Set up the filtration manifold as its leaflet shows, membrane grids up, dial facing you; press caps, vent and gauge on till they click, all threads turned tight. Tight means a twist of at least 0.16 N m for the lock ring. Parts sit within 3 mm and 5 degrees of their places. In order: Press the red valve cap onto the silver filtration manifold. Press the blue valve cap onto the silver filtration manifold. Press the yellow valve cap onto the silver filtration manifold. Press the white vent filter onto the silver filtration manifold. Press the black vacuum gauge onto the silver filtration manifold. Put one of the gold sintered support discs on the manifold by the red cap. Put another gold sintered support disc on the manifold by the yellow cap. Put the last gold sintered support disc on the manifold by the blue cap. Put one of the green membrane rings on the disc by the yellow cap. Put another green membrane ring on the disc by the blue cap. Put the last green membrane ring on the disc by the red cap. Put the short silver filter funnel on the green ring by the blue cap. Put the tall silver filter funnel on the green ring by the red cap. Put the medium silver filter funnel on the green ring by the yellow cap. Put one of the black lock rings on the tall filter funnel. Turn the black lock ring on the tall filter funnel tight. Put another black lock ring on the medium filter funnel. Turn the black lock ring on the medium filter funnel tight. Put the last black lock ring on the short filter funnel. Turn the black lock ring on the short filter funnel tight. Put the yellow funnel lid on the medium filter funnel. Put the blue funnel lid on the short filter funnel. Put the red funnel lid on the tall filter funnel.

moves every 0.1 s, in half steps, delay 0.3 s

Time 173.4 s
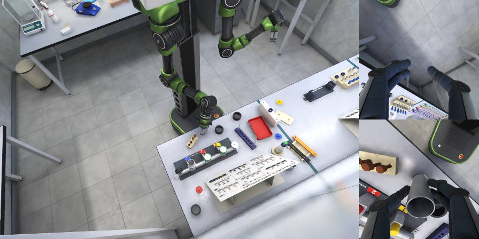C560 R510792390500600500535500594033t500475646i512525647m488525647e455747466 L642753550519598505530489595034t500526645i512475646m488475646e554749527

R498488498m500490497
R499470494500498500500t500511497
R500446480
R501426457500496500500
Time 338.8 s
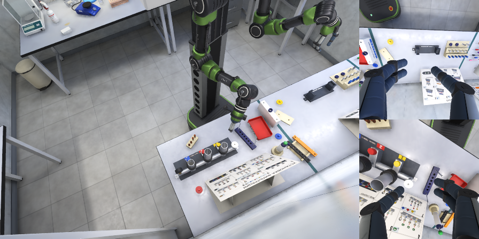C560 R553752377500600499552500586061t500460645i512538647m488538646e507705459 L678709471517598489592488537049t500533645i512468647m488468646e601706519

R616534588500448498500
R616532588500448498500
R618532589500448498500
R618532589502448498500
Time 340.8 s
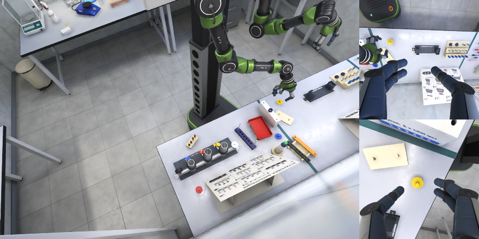C560 R640783442499600500424499565061t500460645i512538647m488538646e545701450 L678709472517598489592488537049t500533645i512468647m488468646e601706519

hold
R498504500500496498500
hold
hold
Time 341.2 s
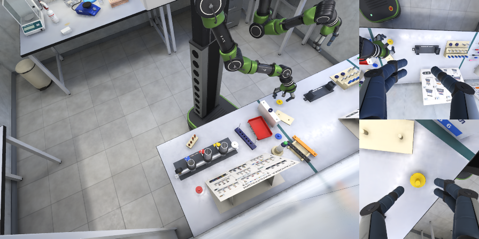C560 R644792444499600499412500548061t500460645i512538647m488538646e550699450 L678709472517598489592488537049t500533645i512468647m488468646e601706519

hold
hold
hold
R496500499
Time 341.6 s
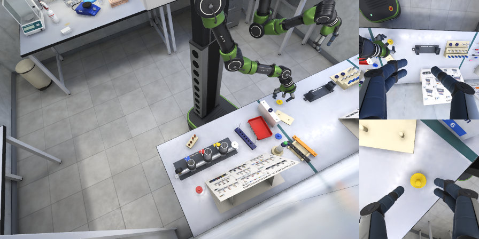C560 R644793444500600499411500546061t500460645i512538647m488538646e550699450 L678709472517598489592488537049t500533645i512468647m488468646e601706519

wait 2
R499506494t500505500i500495500m500495500
R502512490502500500500
R502518490t500505500i500495500
R501520494t500505500i500495500m500495500
R501520496t500505500i500495500m500495500
R498518500t500505500i500495500m500495500
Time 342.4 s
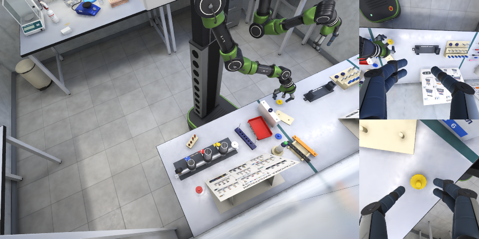C560 R644793443500600500411500546055t500463645i512536647m488535646e551699449 L678709472517598489592488537049t500533645i512468647m488468646e601706519

R496512499t500505500i500495500m500495500
Rt500505500i500495500m500495500
Rt500505500i500495500m500495500
Rt500505500i500495500m500495500
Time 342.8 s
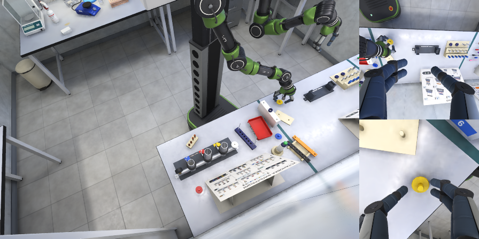C560 R645797443500600500411499546044t500469645i512530647m488530646e554698449 L678709472517598489592488537049t500533645i512468647m488468646e601706519

Rt500505500i500495500m500495500
Rt500505500i500495500m500495500
Rt500505500i500495500m500495500
Rt500505500i500495500m500495500
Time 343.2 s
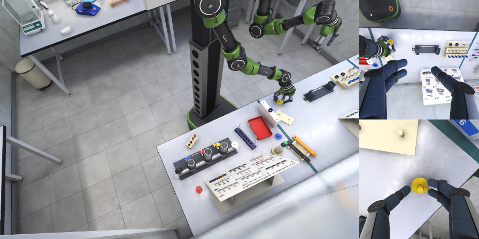C560 R644798443500600500411500546033t500475645i512525647m488524646e555697449 L678709472517598489592488537049t500533645i512468647m488468646e601706519

Rt500505500i500495500m500495500
Rt500505500i500495500m500495500
Rt500505500i500495500m500495500
Rt500505500i500495500m500495500
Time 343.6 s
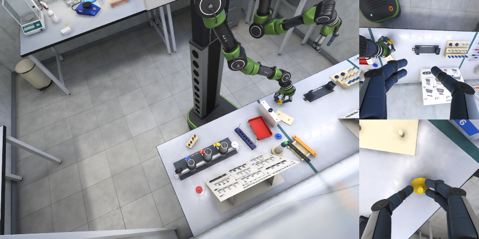C560 R644798443500600500411500546021t500480645i512519647m488519646e555697449 L678709472517598489592488537049t500533645i512468647m488468646e601706519

Rt500505500i500495500m500495500
Rt500505500i500495500m500495500
Rt500499500i500495500m500500499
Ri500495500
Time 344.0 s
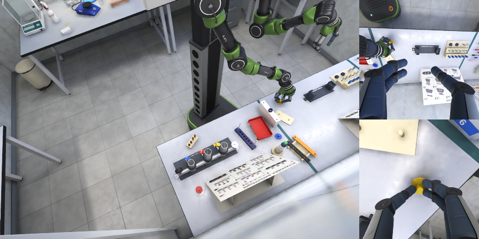C560 R644798443500600500411500546010t500486645i512514647m488513647e555697449 L678709472517598489592488537049t500533645i512468647m488468646e601706519

Ri500494500
Rt500505498i500499499m500496499
R498496500t500508498i500498498m500494499
R498478500500504500500t500507498i500499498m500495499
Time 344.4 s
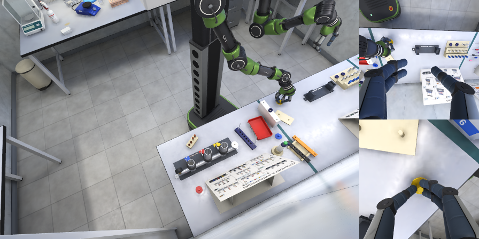C560 R644798443500600500411500546007t500487646i512509647m488513647e555697449 L678709472517598489592488537049t500533645i512468647m488468646e601706519

R493456496500510500500i500497498
R481426486500520500500t500505498i500496498m500493498
R463406474500530500500t500506498
R444396455500536500500
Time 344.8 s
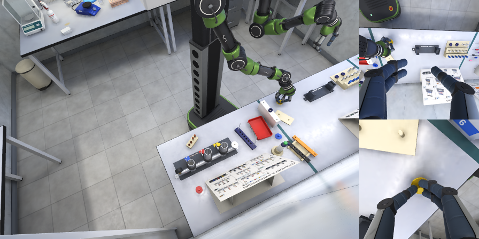C560 R644797442499600500412499547004t500489645i512508646m488512647e554698449 L678709472517598489592488537049t500533645i512468647m488468646e601706519

R425398441500540500500t500507497i500496498m500492497
R411410428500542500500t500508497i500495498
R401420419500544500500m500491496
R394434414500544500500
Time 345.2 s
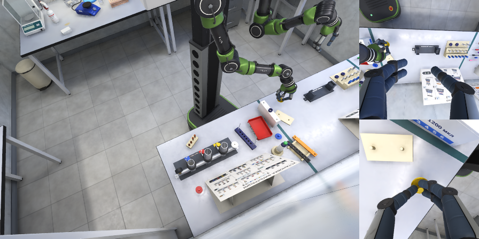C560 R641785439500600500418500558003t500489645i512507646m488512647e544701449 L678709472517598489592488537049t500533645i512468647m488468646e601706519

R391442409500544502500i500497499m500490496
R387452408498544502500
R387458406498544502500
R387462406498542502500
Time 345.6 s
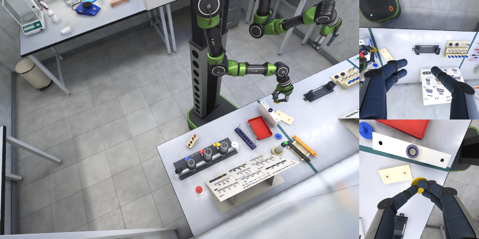C560 R627772428501600501433500575002t500489645i512505645m488512647e529705447 L678709472517598489592488537049t500533645i512468647m488468646e601706519

R387466406500542500500
R387468406500542500500i500499500
R385468406500544502500
R385468406498544502500
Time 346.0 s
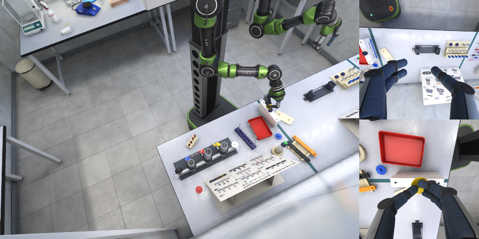C560 R610765413500600500452500588002t500490645i512505645m488512647e517706448 L678709472517598489592488537049t500533645i512468647m488468646e601706519

R385468406498544502500
R385470406498542502500
R387470406500542502500
R387468406500542502500
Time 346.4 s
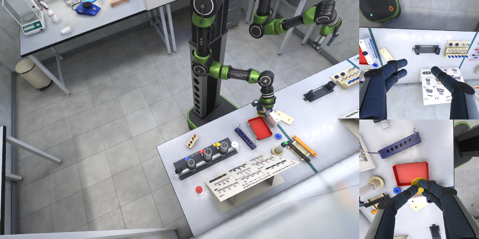C560 R592760398501600501474499596002t500490645i512506646m488512647e509706451 L678709472517598489592488537049t500533645i512468647m488468646e601706519

R387468406500544502500m500489495
R385468406498544502500
R386468404498544502500
R386468404498542502500
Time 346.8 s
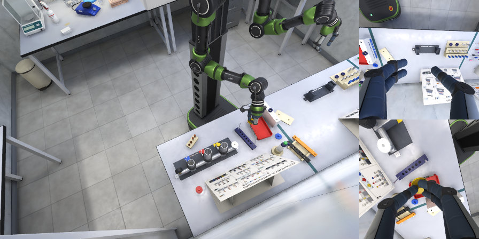C560 R575755384501600501496499600002t500490645i512506646m488512647e507705455 L678709472517598489592488537049t500533645i512468647m488468646e601706519

R388470404498542502500
R389472407498542502500
R394480412500544502500
R408494423500544502500
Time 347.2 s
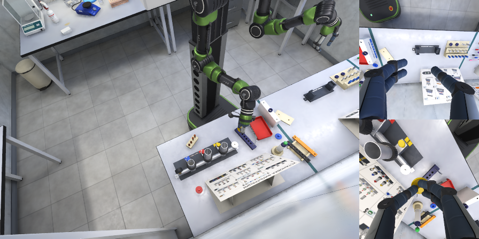C560 R558750369501600500520499598002t500490645i512506646m488512646e510705455 L678709471517598489592488537049t500533645i512468647m488468646e601706519

R424508437500542502500
R448520458500536502500
R468526477498528502500
R484520490
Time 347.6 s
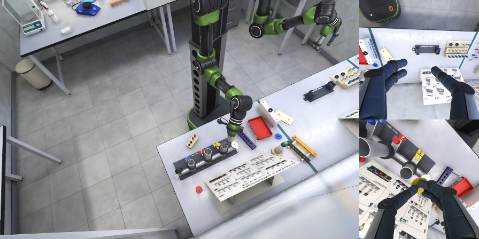C560 R541747355501600500541499591002t500490645i512506646m488512646e515706449 L678709471517598489592488537049t500533645i512468647m488468646e601706519

hold
hold
R500500502500502500500
hold
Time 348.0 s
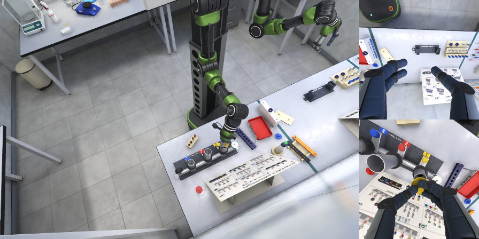C560 R535751350500600500556500583002t500490645i512506646m488512646e516706445 L678709471517598489592488537049t500533645i512468647m488468646e601706519

hold
hold
hold
hold
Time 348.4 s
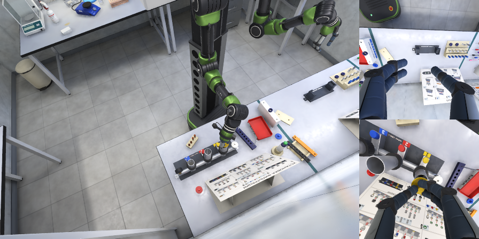C560 R535751350500600500558500582002t500490645i512506646m488512646e516706445 L678709471517598489592488537049t500533645i512468647m488468646e601706519

hold
hold
R502500502
hold
hold
R500498502
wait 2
R497508505
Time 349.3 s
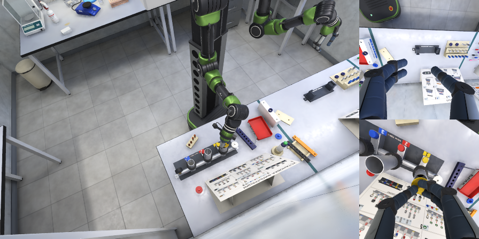C560 R535751350500600500558500582002t500490645i512506646m488512646e516706445 L678709471517598489592488537049t500533645i512468647m488468646e601706519

R498520508
R498532508
R499534506
R500530502
R500522502
R500514502
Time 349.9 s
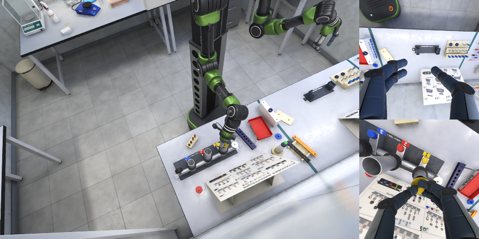C560 R535754350500600500558500582002t500490645i512506646m488512646e516706446 L678709471517598489592488537049t500533645i512468647m488468646e601706519

hold
R498502502
hold
hold
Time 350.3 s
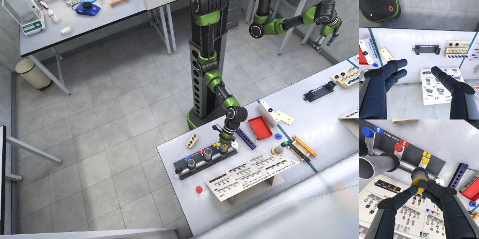C560 R535758350500600500558500582002t500489645i512506646m488512646e516706446 L678709471517598489592488537049t500533645i512468647m488468646e601706519

Rt500504498i500499500m500495498
Rt500499500i500499500m500499500
R500500502502498500500t500498500i500502500m500501500
Rt500497500i500503500m500503500
Rt500497500i500505500m500504500
R498496500500498500500t500492500i500513501m500508500
